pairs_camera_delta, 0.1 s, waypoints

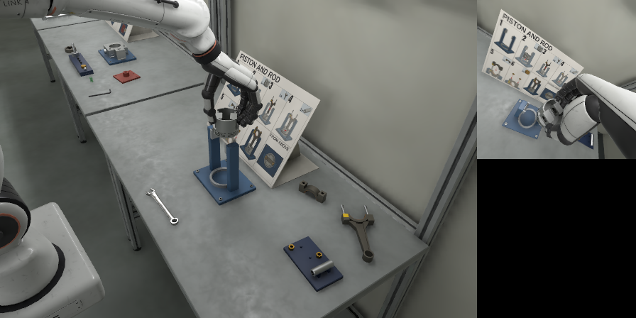R -34 -113 987, -14 81 57, 89 -16 43, 55, tips 21 30 176, 30 111 178, 6 102 177, -18 101 173, -39 105 155. Base. Camera 778, 0 -79 -62

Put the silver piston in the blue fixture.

position x=+18 y=-17 z=+29 rotation rx=+1.0 ry=-8.6 rz=-5.9 grip=-15 thumb thumb_x=+3 thumb_y=+25 thumb_z=-6 index index_x=-1 index_y=-25 index_z=-4 middle middle_x=+0 middle_y=-4 middle_z=-1 ring ring_x=+0 ring_y=+1 ring_z=+0 little little_x=+0 little_y=+0 little_z=+0 | base forward=+1 left=+0 turn_left=+0.0
